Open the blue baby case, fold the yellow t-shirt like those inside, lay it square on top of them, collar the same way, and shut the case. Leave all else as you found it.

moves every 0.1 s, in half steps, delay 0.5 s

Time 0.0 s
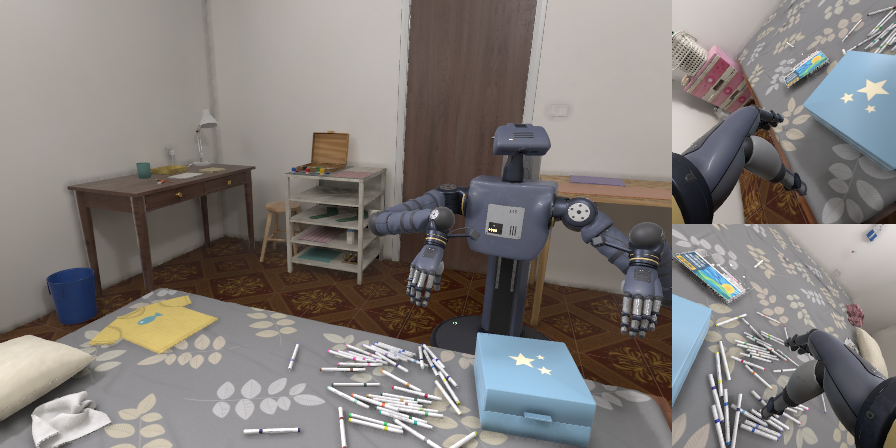C516 R568633523500600500446500416096t515488623i521606624m504606625r487607622l472604602e541606611 L684633488500600500554500584096t515512623i521394624m504394625r487393622l472396602e749637538

hold
R496498507500502500500
R490496515499506502500
R482492527499510502500
R474490539497516503500
R465488549499520504500
R460486555499522504500
R459484559499524504500
R459484562498524506500
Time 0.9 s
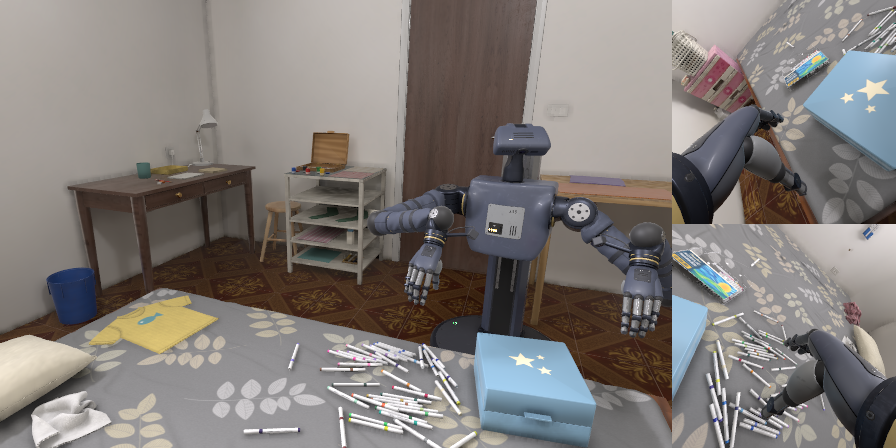C516 R566632526500600499442499418096t515488623i521606624m504606625r487607622l472604602e540605613 L684633488500600500554500584096t515512623i521394624m504394625r487393622l472396602e749637538

R457484561498524506500e481488549
R457484561499526504500
R457482561499526504500
R457484561498524506500
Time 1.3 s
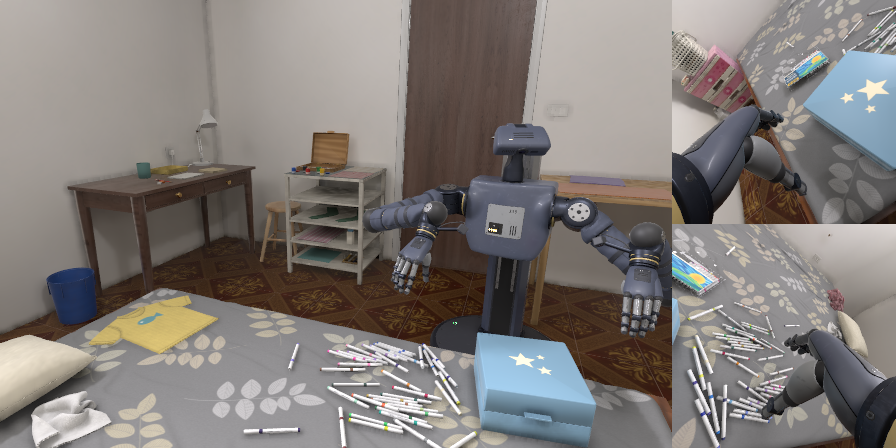C516 R557629537496600498430496429096t515488623i521606624m504606625r487607622l472604602e536605622 L684633488500600500554500584096t515512623i521394624m504394625r487393622l472396602e749637538

R457484561498524506500
R457484561499524504500
R457484561499524504500e491478550
R457486561499524504500e492470552
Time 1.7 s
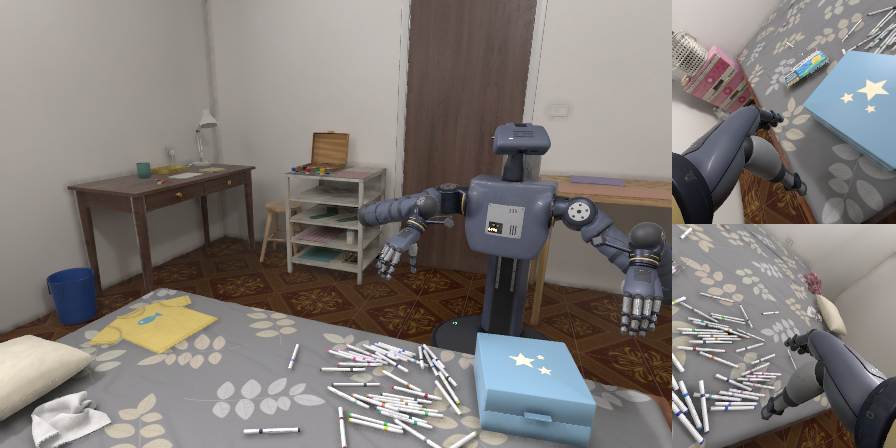C516 R548625551492600497418492444096t515488623i521606624m504606625r487607622l472604602e532603632 L684633488500600500554500584096t515512623i521394624m504394625r487393622l472396602e749637538

R457484561498526506500e494476553
R459482559498526506500e496486550
R459482559499524504500e500488545
R457484561499524504500
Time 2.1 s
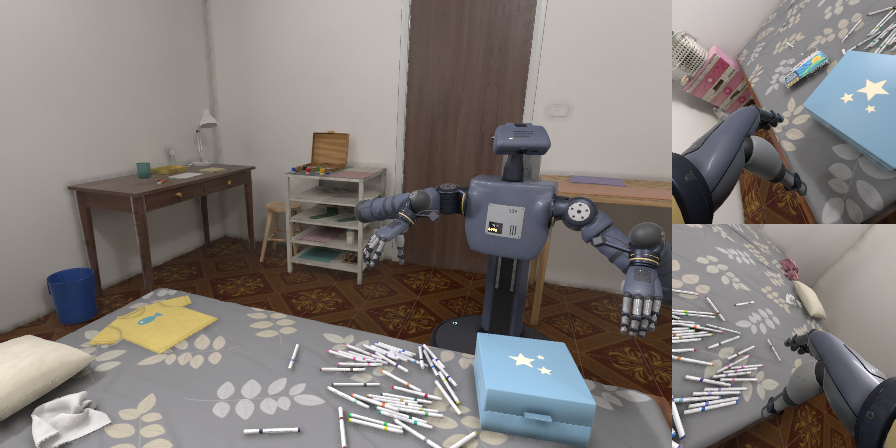C516 R538622564488599497410487459096t515488623i521606624m504606625r487607622l472604602e530600643 L684633488500600500554500584096t515512623i521394624m504394625r487393622l472396602e749637538

R460486558499524504500
R465488549499520504500e503488540
R471490539499516504500e502484537
R479492530497512503500e503486527
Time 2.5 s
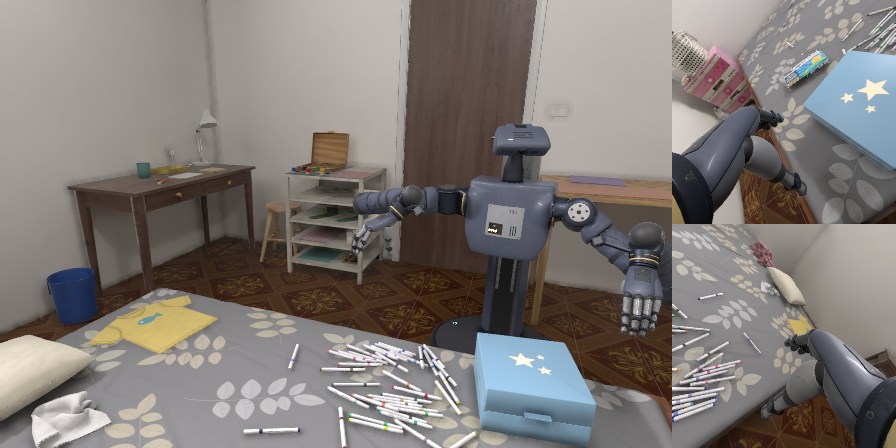C516 R529618577483599497404483477096t515488623i521606624m504606625r487607622l472604602e529596655 L684633488500600500554500584096t515512623i521394624m504394625r487393622l472396602e749637538

R488494516499508502500e501490514
R495498506
hold
hold
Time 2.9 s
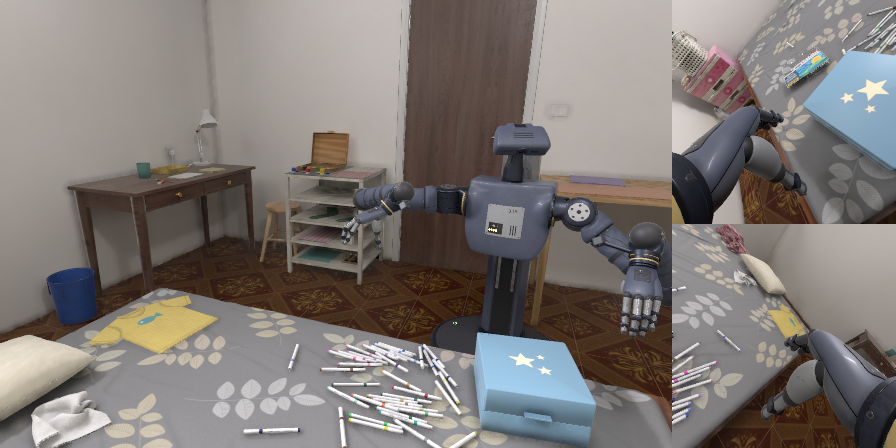C516 R521616588480598499402480492096t515488623i521606624m504606625r487607622l472604602e529594664 L684633488500600500554500584096t515512623i521394624m504394625r487393622l472396602e749637538

hold
B501500495
B504500482
R499500502 B508500465
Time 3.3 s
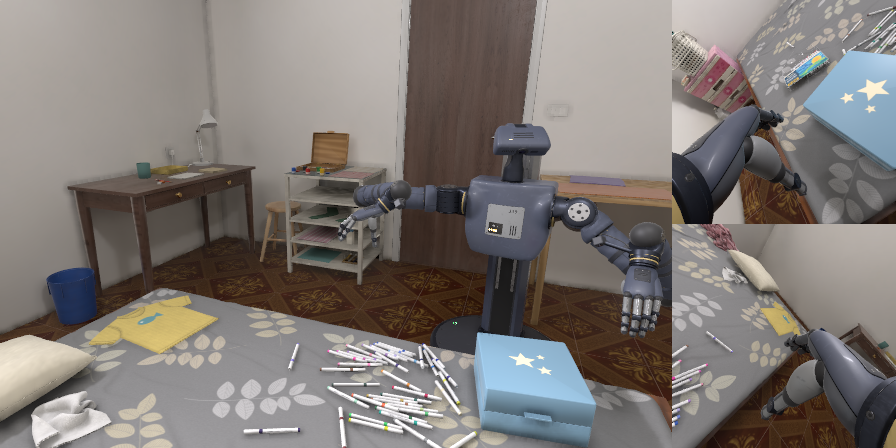C516 R520615590479598499402479496096t515488623i521606624m504606625r487607622l472604602e530593666 L684633488500600500554500584096t515512623i521394624m504394625r487393622l472396602e749637538

R497502503 L496500499 B512499450
B515499439
L497500500 B517499434
L499500502 B516499434
B515499438
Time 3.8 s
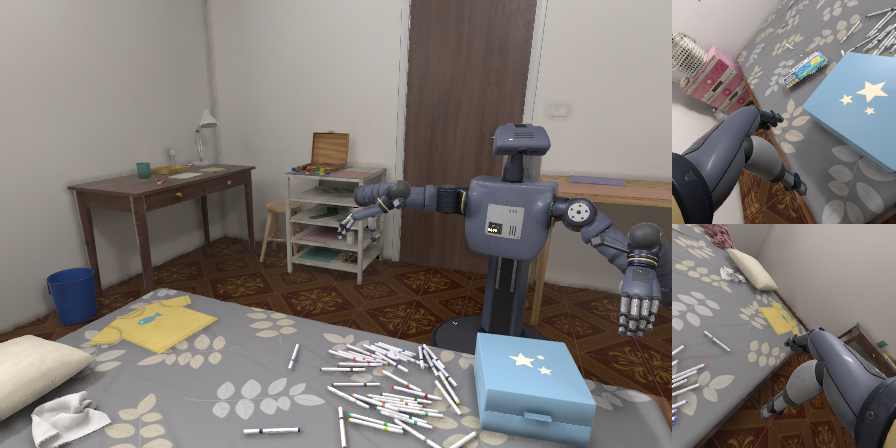C516 R518615594479598500402479499096t515488623i521606624m504606625r487607622l472604602e530593671 L678633486500600500556500583096t515512623i521394624m504394625r487393622l472396602e743637533

B513499447
B510500461
B505500478
R501498498 L504498498
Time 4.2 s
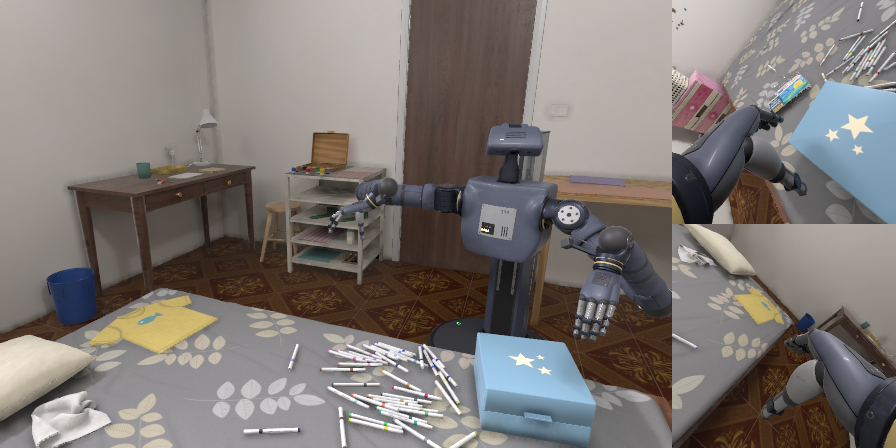C516 R508615617479598503404479517096t515488623i521606624m504606625r487607622l472604602e535593692 L646633482500600500570500571096t515512623i521394624m504394625r487393622l472396602e717637515

R503498497 L506498500
hold
hold
L500500500
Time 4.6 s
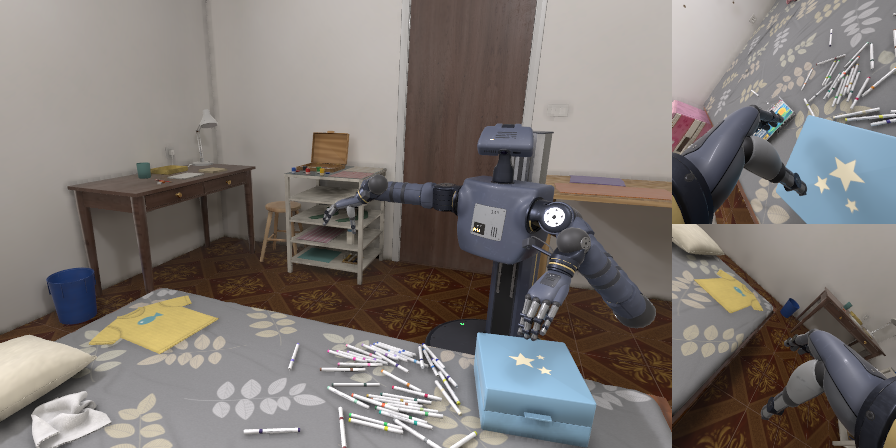C516 R504615635480598506407479530096t515488623i521606624m504606625r487607622l472604602e540593703 L622633483500600500579500561096t515512623i521394624m504394625r487393622l472396602e701637507

hold
hold
hold
L500500500503496497500e502492494
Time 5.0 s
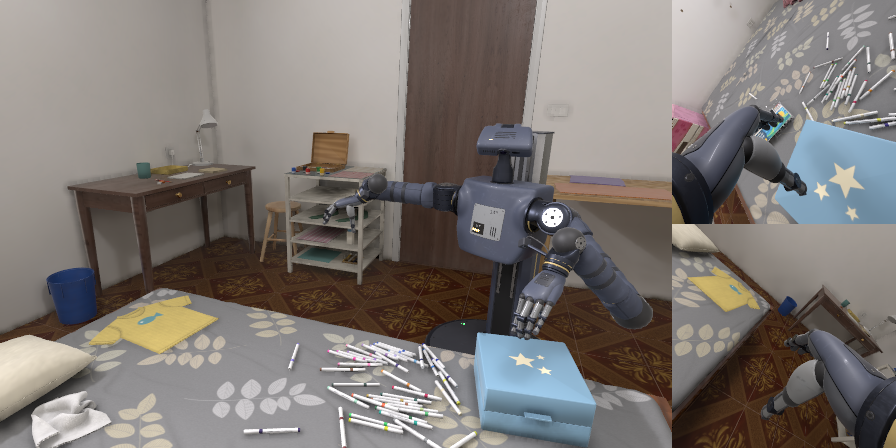C516 R504615637480598506407479531096t515488623i521606624m504606625r487607622l472604602e540593704 L621633483500600500580500560096t515512623i521394624m504394625r487393622l472396602e700637506

L501500498505492497500e506480490
L502500494510488495500e509470484
L502502491512486492500e509464481
L502504491515482489500e500460479
L502504489518478489500e497462479
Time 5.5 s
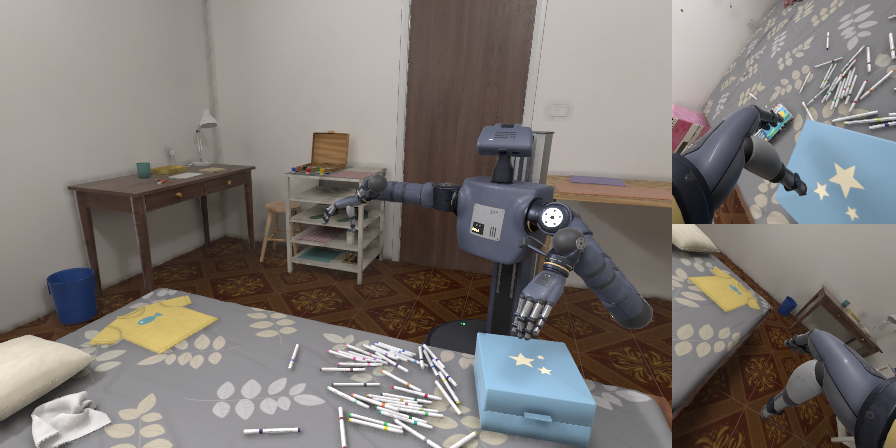C516 R504615637480598506407479531096t515488623i521606624m504606625r487607622l472604602e540593704 L621633483500600500580500560096t515512623i521394624m504394625r487393622l472396602e700637506

L502508486518476489500e495466482
L500510484518478489500e492470485
L500512484518478489500e489472485
L502514480519478487500e488476487
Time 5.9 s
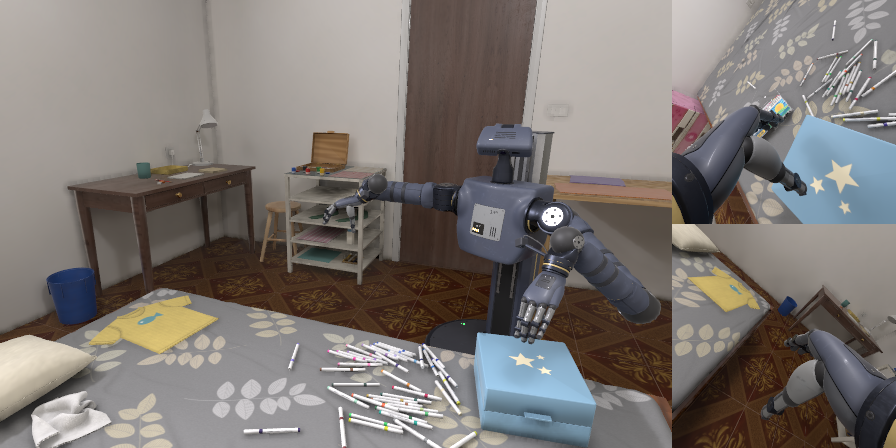C516 R504615637480598506407479531096t515488623i521606624m504606625r487607622l472604602e540593704 L621634482506599510572489568096t515512623i521394624m504394625r487393622l472396602e701629502

L500516479519478487500e484480488
L500518479518476489500e482482490
L500520479516476488500e484486491
L499520477516478488500e480484490
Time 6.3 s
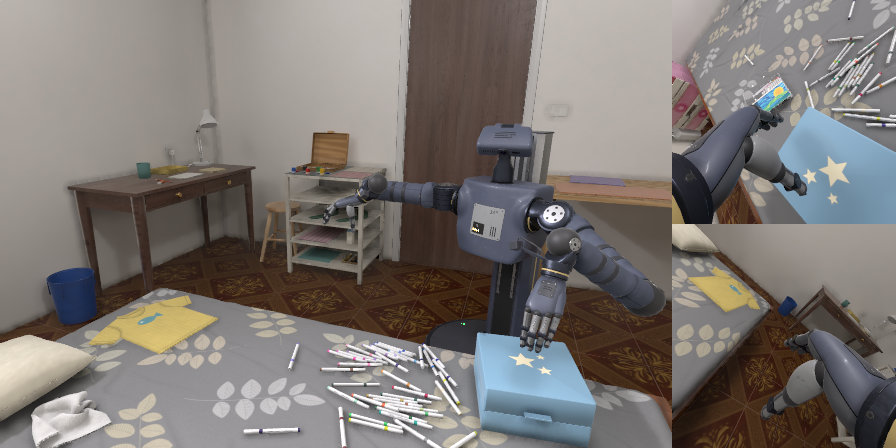C516 R504615637480598506407479531096t515488623i521606624m504606625r487607622l472604602e540593704 L622636479511597523560475576096t515512623i521394624m504394625r487393622l472396602e700624499

L499522477518478489500e481484491
L500524476518478489500e483486493
L498528475518480489500e478484491
L498530472521484489500e474488493
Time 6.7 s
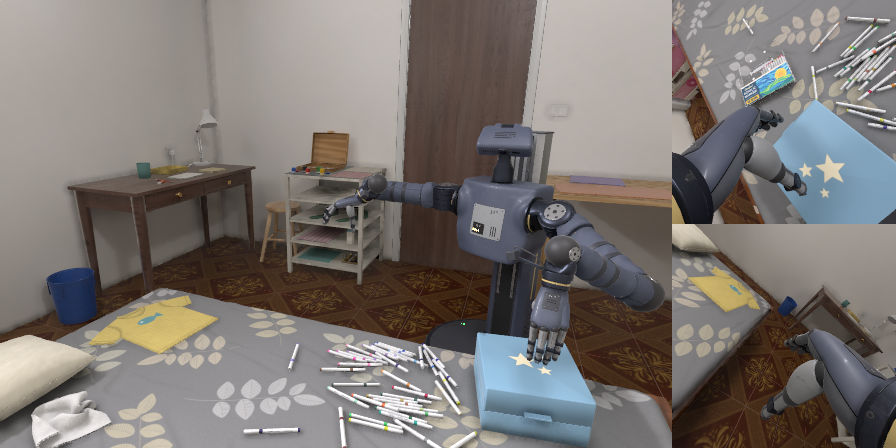C516 R504615637480598506407479531096t515488623i521606624m504606625r487607622l472604602e540593704 L622640475514590540541457581096t515512623i521394624m504394625r487393622l472396602e696618496

L494542468525490490500e460494494
L492554464528496493500
L492558464525500493500
L492558466521500494500
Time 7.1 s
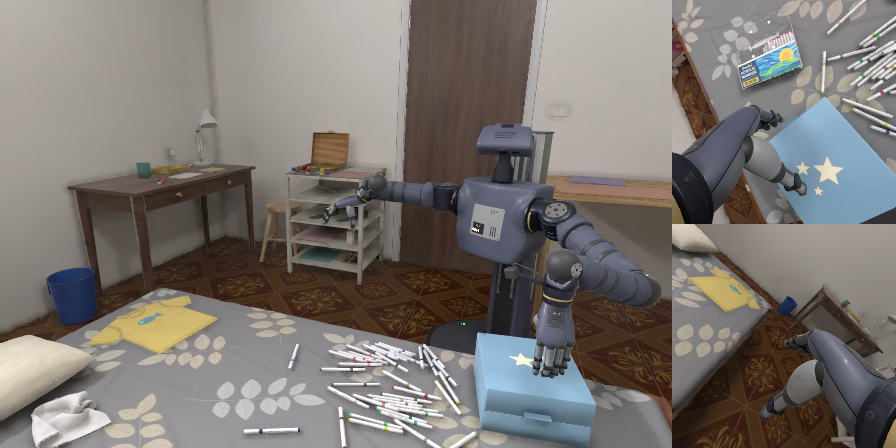C516 R504615637480598506407479531096t515488623i521606624m504606625r487607622l472604602e540593704 L622645470515582555524443579096t515512623i521394624m504394625r487393622l472396602e691615494

L493546475517500496500
L496532483510500498500
L498516490504500498500
hold
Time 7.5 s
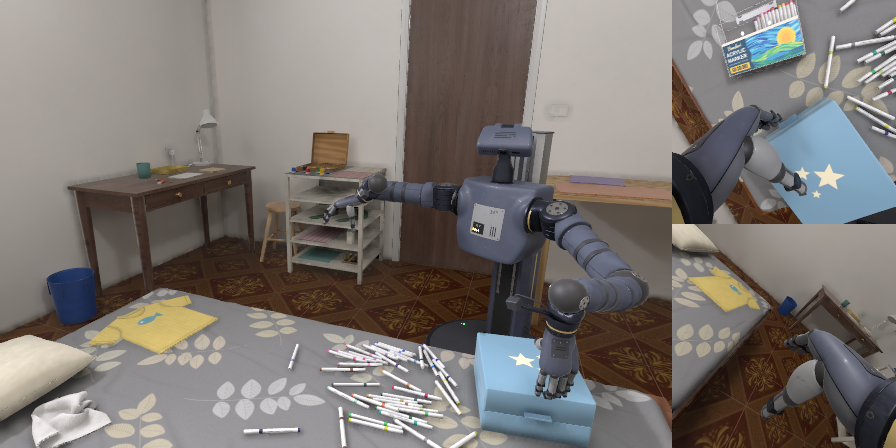C516 R504615637480598506407479531096t515488623i521606624m504606625r487607622l472604602e540593704 L621655463517569571516427567096t515512623i521394624m504394625r487393622l472396602e680615493

hold
hold
L500502500
L500506500
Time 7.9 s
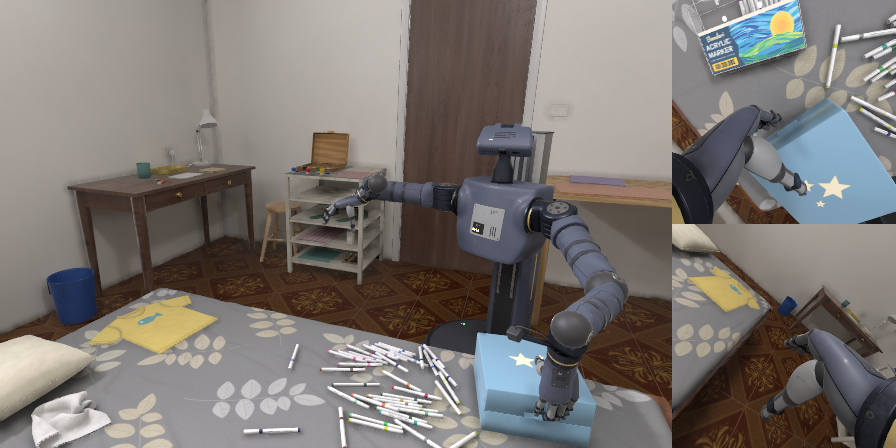C516 R504615637480598506407479531096t515488623i521606624m504606625r487607622l472604602e540593704 L620662460518561577514421560096t515512623i521394624m504394625r487393622l472396602e671616494

L500510500
L500512500
L500512500503500500500
L502512501
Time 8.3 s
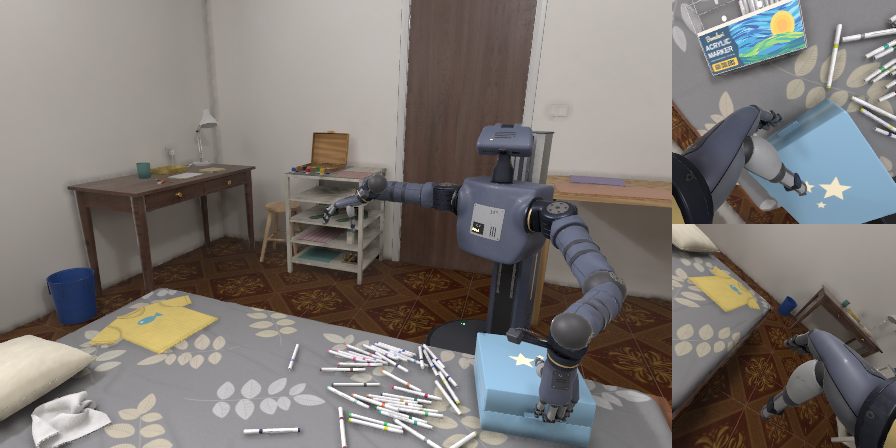C516 R504615637480598506407479531096t515488623i521606624m504606625r487607622l472604602e540593704 L619662459518561577514421560096t515512623i521394624m504394625r487393622l472396602e670616494

L502510501
L502510501
L500510500
L500512500501500498500
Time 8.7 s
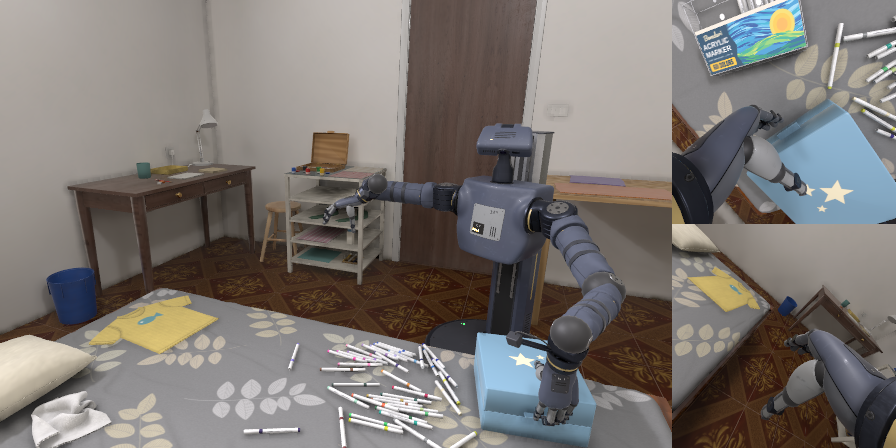C516 R504615637480598506407479531096t515488623i521606624m504606625r487607622l472604602e540593704 L619664459518561577514421559096t515512623i521394624m504394625r487393622l472396602e670617494

L500512500
L500512500
L502512501502500501500
L500512503
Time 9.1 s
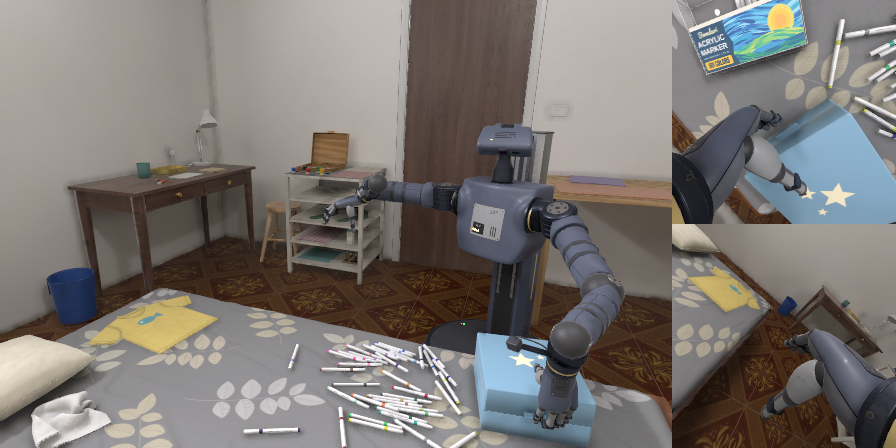C516 R504615637480598506407479531096t515488623i521606624m504606625r487607622l472604602e540593704 L620667460518560577514420559096t515512623i521394624m504394625r487393622l472396602e669617495

L500510503
L500510503501500498500
L502510501
L502512501
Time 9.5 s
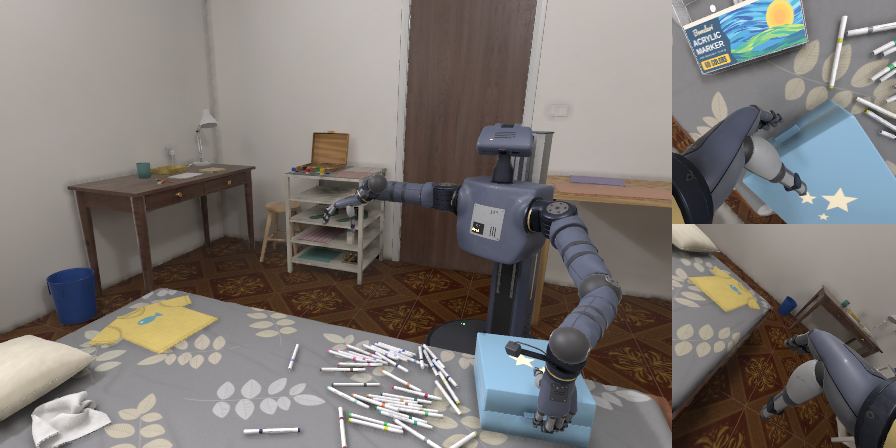C516 R504615637480598506407479531096t515488623i521606624m504606625r487607622l472604602e540593704 L620669460519560578514420558096t515512623i521394624m504394625r487393622l472396602e668618495

L502512501
L500510503502500501500
L500510503503500500500
L503512503
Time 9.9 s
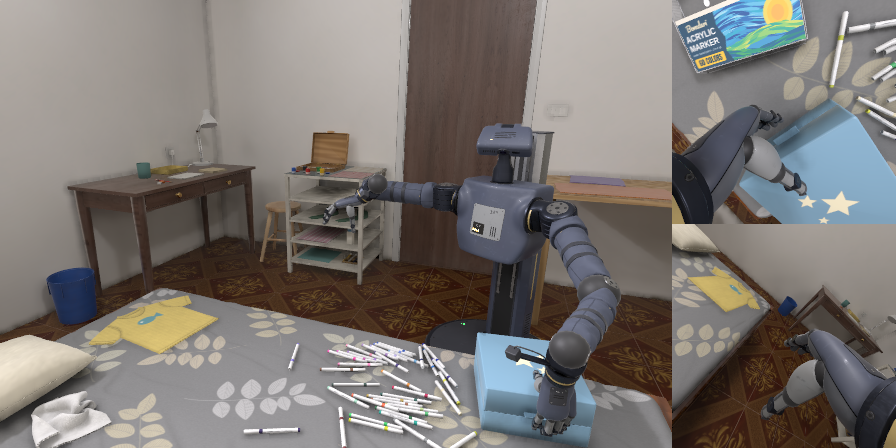C516 R504615637480598506407479531096t515488623i521606624m504606625r487607622l472604602e540593704 L620672460519559579514419557096t515512623i521394624m504394625r487393622l472396602e668619495

L502510504
L502510504
L500510506
L500510506
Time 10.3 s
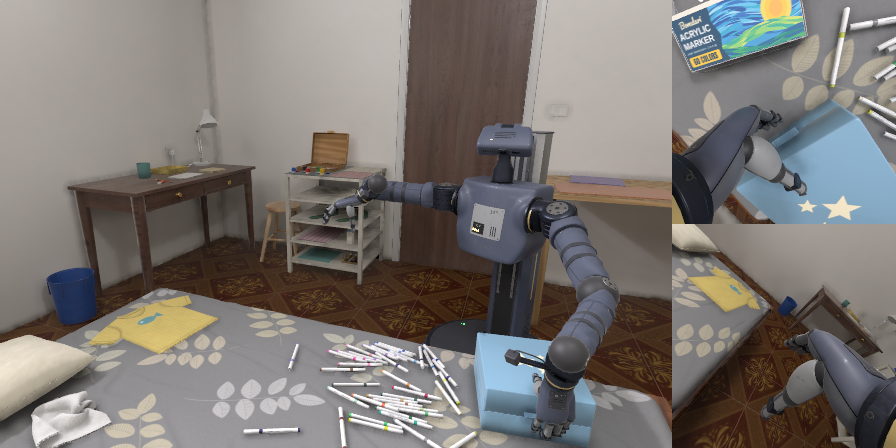C516 R504615637480598506407479531096t515488623i521606624m504606625r487607622l472604602e540593704 L620674461519558579514418556096t515512623i521394624m504394625r487393622l472396602e667620496

L500508506
L503504508
L504502511
L504500511
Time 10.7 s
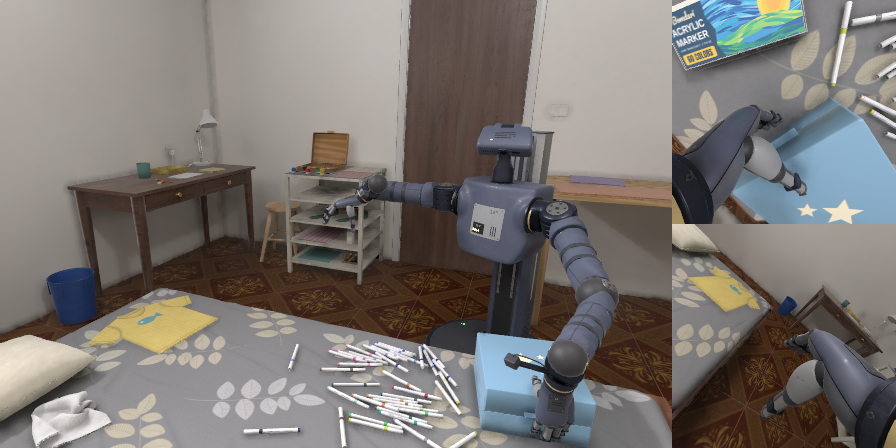C516 R504615637480598506407479531096t515488623i521606624m504606625r487607622l472604602e540593704 L620676462519558579513418556096t515512623i521394624m504394625r487393622l472396602e668621496

L502500510
L502500510
L502500507
hold
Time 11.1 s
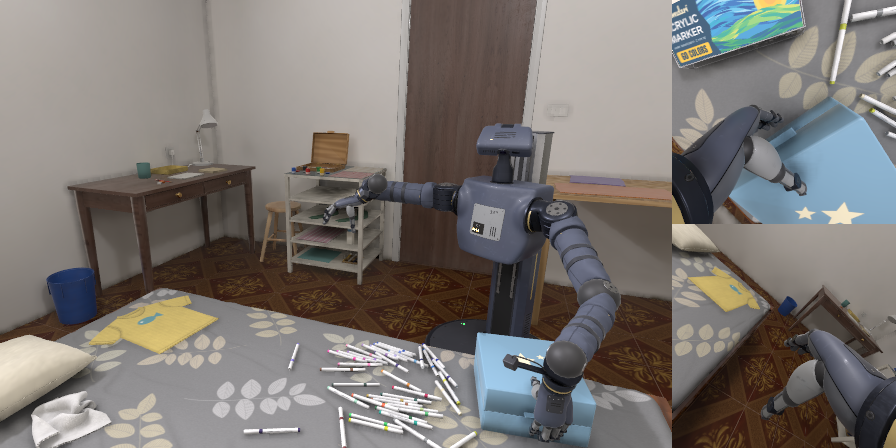C516 R504615637480598506407479531096t515488623i521606624m504606625r487607622l472604602e540593704 L621678464519558579513418556096t515512623i521394624m504394625r487393622l472396602e670623496

hold
Lt500499500i500501500m500502500r500502500l500501501
Lt500490501i500510501m500510500r500510500l500507504
Lt500488501i500513501m500512500r500512500l500508504
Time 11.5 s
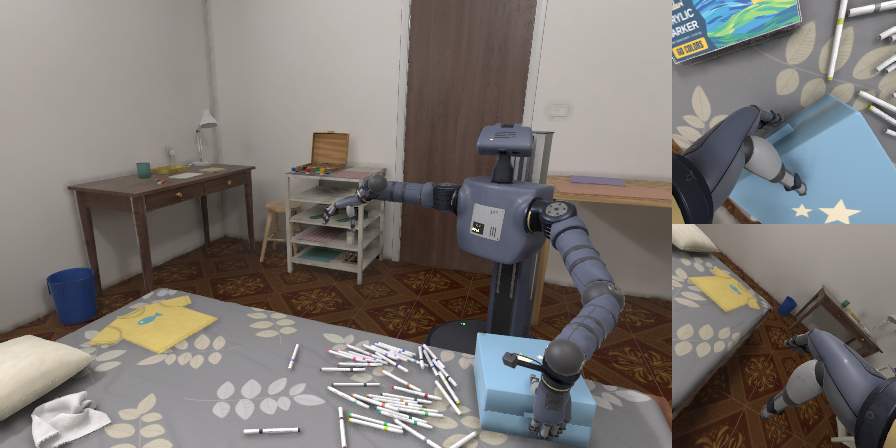C516 R504615637480598506407479531096t515488623i521606624m504606625r487607622l472604602e540593704 L621678465519558579513418556096t515512623i521394624m504394625r487393622l472396602e673624497

Lt500486501i500513501m500512500r500512500l501508504
Lt500494500i500505500m500505500r500505500l501508503
Lt500499500i500504500m500505500r500505500l500502501
Lt500496501i500499500m500499500r500505500l500504502
Lt500491501i500501500m500501500l500503501
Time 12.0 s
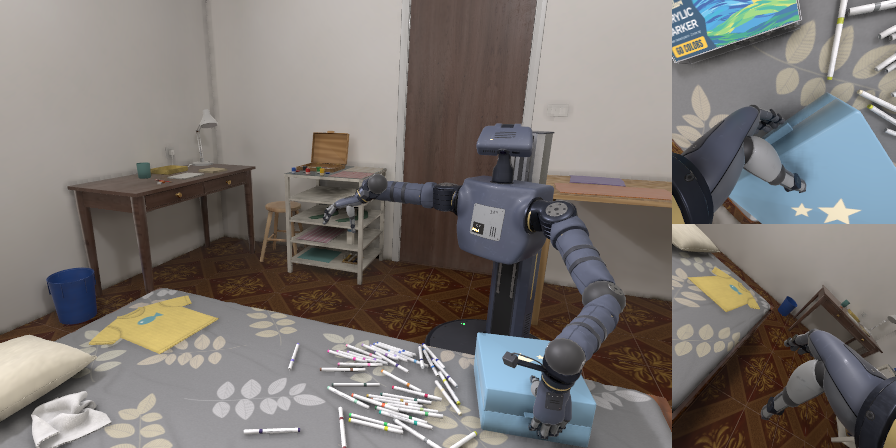C516 R504615637480598506407479531096t515488623i521606624m504606625r487607622l472604602e540593704 L621678465519558579513418556085t515503624i521404625m504403625r488402622l472402605e673624496

Li500501500
Li500502500
Lt500492500i500502500l500501500
Lt500491500i500502500m500501500
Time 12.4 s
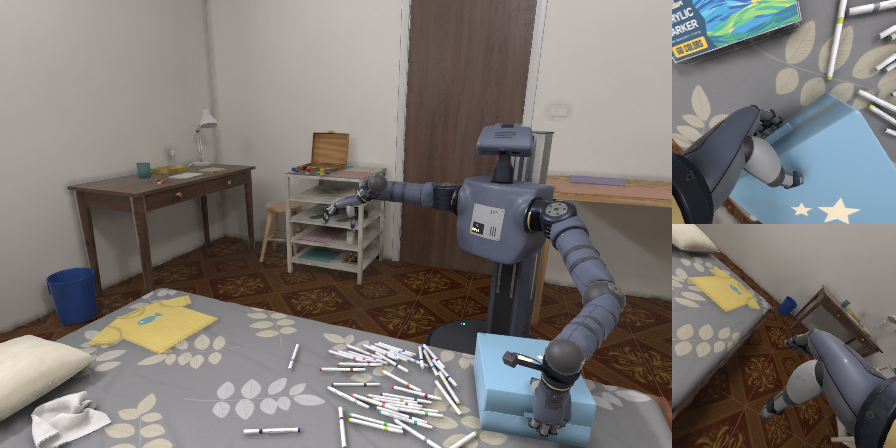C516 R504615637480598506407479531096t515488623i521606624m504606625r487607622l472604602e540593704 L621678466519558579513418556075t515500624i521410626m504409625r488410622l472407608e673624497

hold
Lt500489500i500503500m500502500r500501500l500501500
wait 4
L501498498497500500500t501490500i500502500
L500494500
L500490500496500502500t500491501
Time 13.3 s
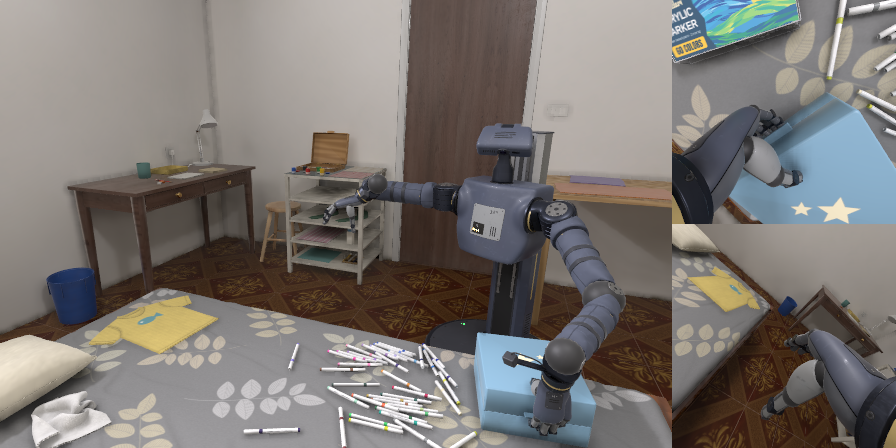C516 R504615637480598506407479531096t515488623i521606624m504606625r487607622l472604602e540593704 L621677466519557580513418556071t515498624i521412625m504411625r488412622l473413609e673624497

L500488500494500500500t500492501
L500486500493500502500
L502486501493500502500
L502488501493500502500
L500488500
L500486500494500500500
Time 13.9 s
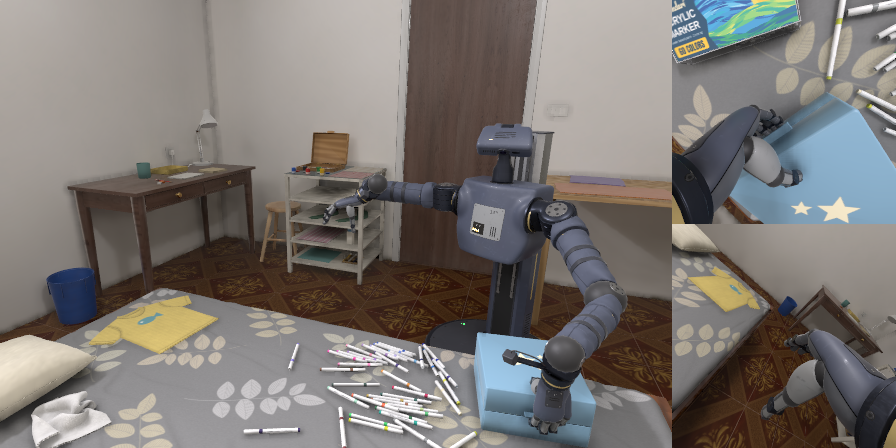C516 R504615637480598506407479531096t515488623i521606624m504606625r487607622l472604602e540593704 L621676466519559579514419557071t515497624i521411625m504411625r487411622l473413609e674624496

L500486500493500502500
L502486501493500502500
L500488503493500502500
L502488501493500502500
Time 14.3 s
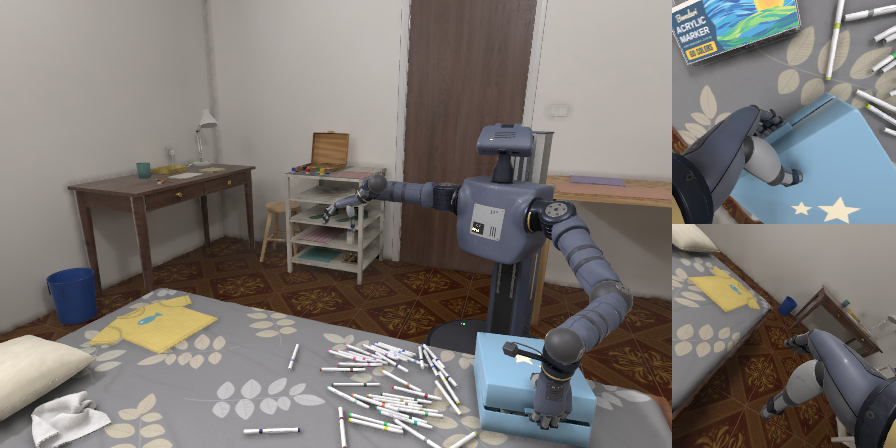C516 R504615637480598506407479531096t515488623i521606624m504606625r487607622l472604602e540593704 L621674466519562576515422561071t515497625i521411625m504411625r488411622l473413609e678623496

L502488501493500502500
L500486503e514488496
L500486503494500500500e514488496
L500488503493500502500
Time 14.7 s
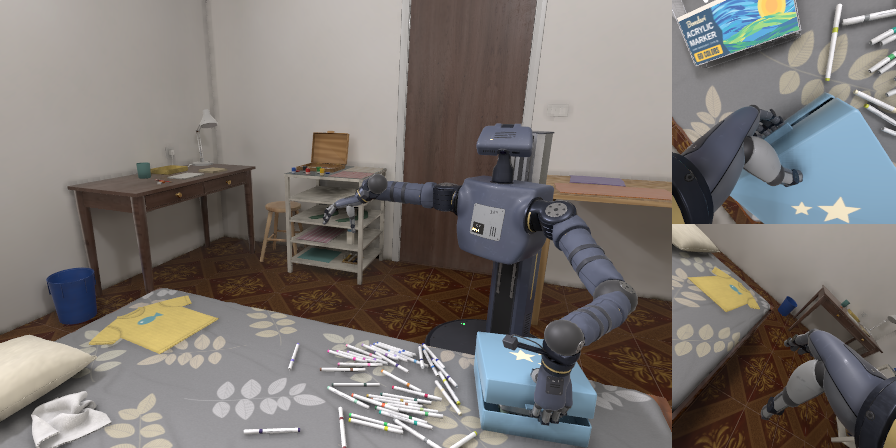C516 R504615637480598506407479531096t515488623i521606624m504606625r487607622l472604602e540593704 L621671467518565574515424563071t515497625i521411625m504411625r487411622l473413609e680623496

L500488503493500502500
L500488503493500502500
L502488501493500502500
L502488501
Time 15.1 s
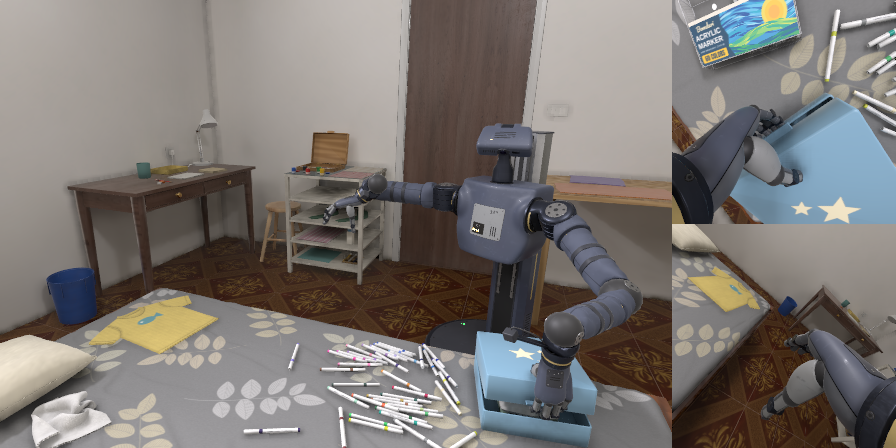C516 R504615637480598506407479531096t515488623i521606624m504606625r487607622l472604602e540593704 L622669467517568572516426566071t515497625i521411625m504411625r488411622l473413609e683621495

L500488503494500500500
L500488503493500502500
L500488503
L500488503496500502500
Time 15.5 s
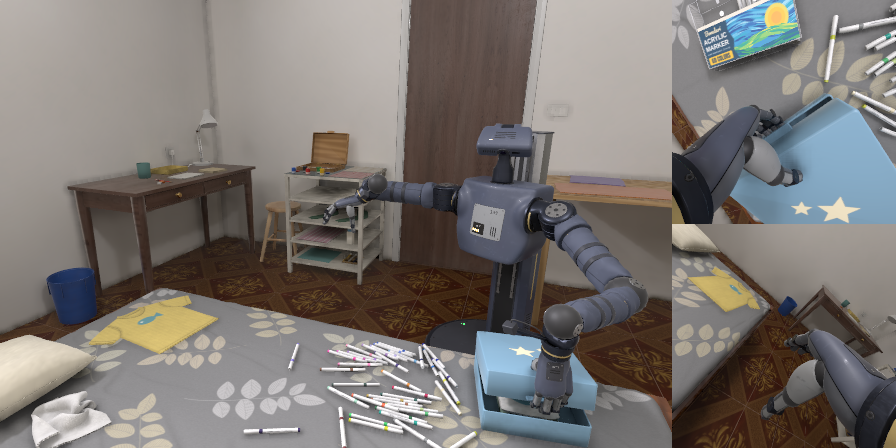C516 R504615637480598506407479531096t515488623i521606624m504606625r487607622l472604602e540593704 L622666468517571568517430569071t515497625i521411625m504411625r487411622l473413609e686620495

L500488503
L502492501497500500500
hold
hold
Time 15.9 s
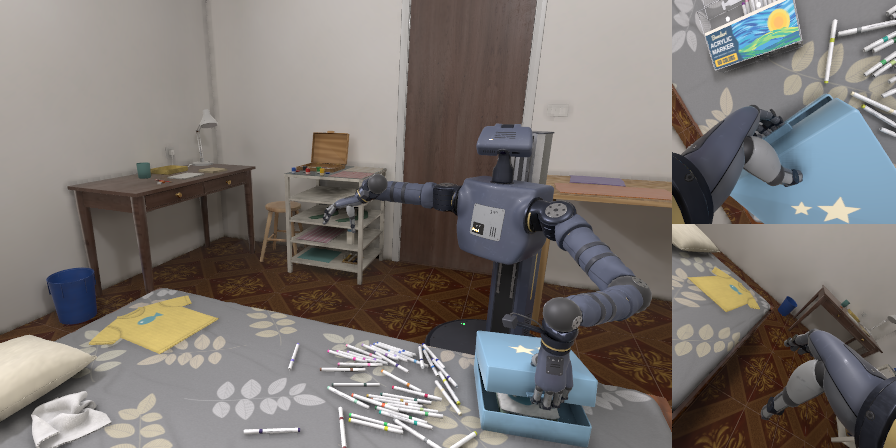C516 R504615637480598506407479531096t515488623i521606624m504606625r487607622l472604602e540593704 L622664469516573566517432571071t515497625i521411625m504411625r487411622l473413609e688620495

L499494502497500500500
L500486506494500500500t500493500
L502476510492500501500t500494500
L504472511490500502500t501495500
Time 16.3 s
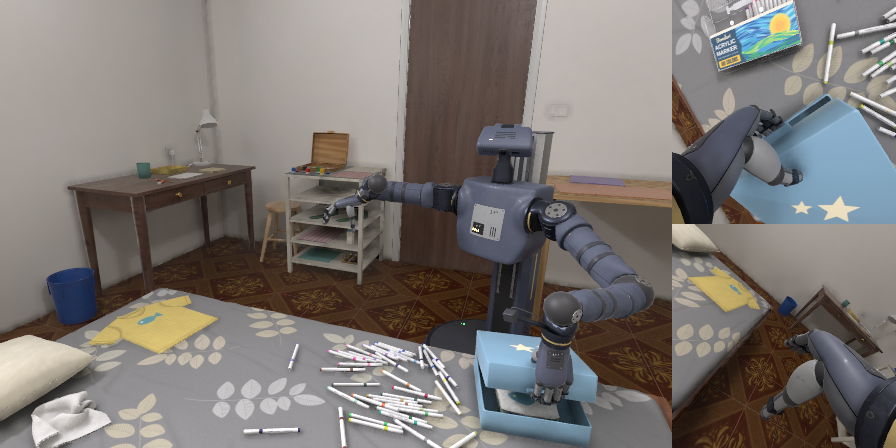C516 R504615637480598506407479531096t515488623i521606624m504606625r487607622l472604602e540593704 L622662469516574565517433572070t515497625i521411625m504411625r487411622l473413609e689619495

L504468514489500504500
L504464520489500504500i500502500
L504460522489500504500t500495500i500503500l500501500
L507460525490502502500
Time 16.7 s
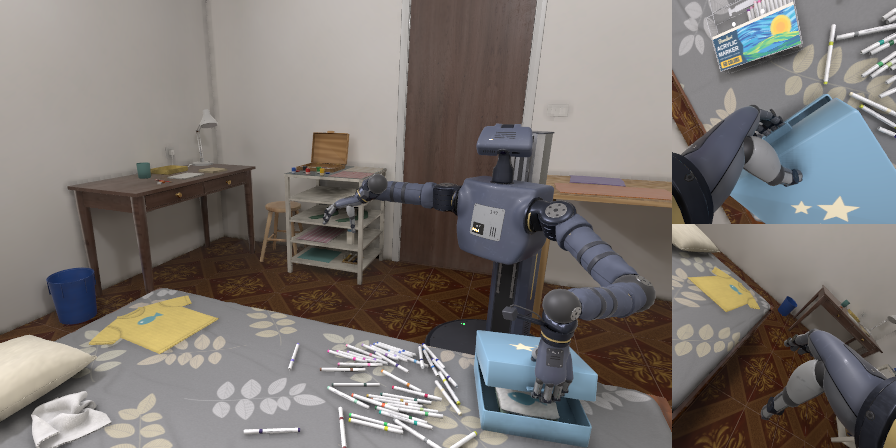C516 R504615637480598506407479531096t515488623i521606624m504606625r487607622l472604602e540593704 L622660470515576563518435574070t515496625i521411625m504411625r487411622l473413609e691618495

L507462528489502501500m500501500l500502500
L506462529487500502500t500496500
L508462531489500504500t500496500i500504500m500502500r500502500
L508464531489500504500t500495500
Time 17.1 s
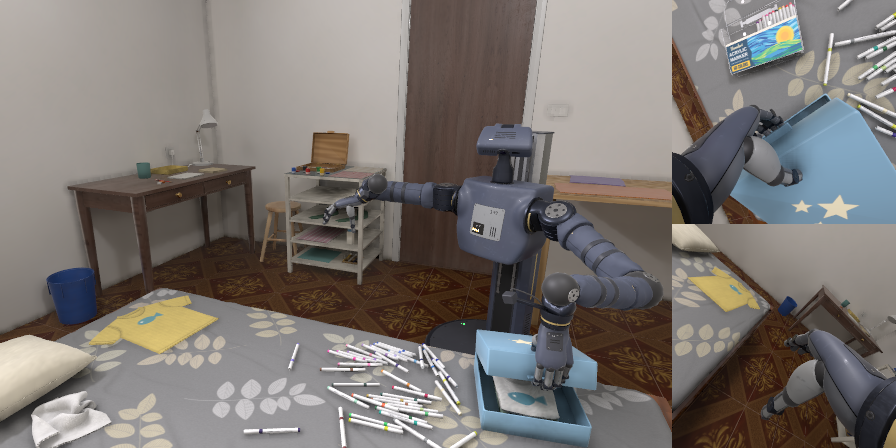C516 R504615637480598506407479531096t515488623i521606624m504606625r487607622l472604602e540593704 L623653473514581557519442579069t515496625i521411625m504411625r487411622l473413609e695615495

L508468534489500504500l500502500
L508468536489500504500r500502500
L510470538490500502500i500504501
L508472539490500502500m500502500
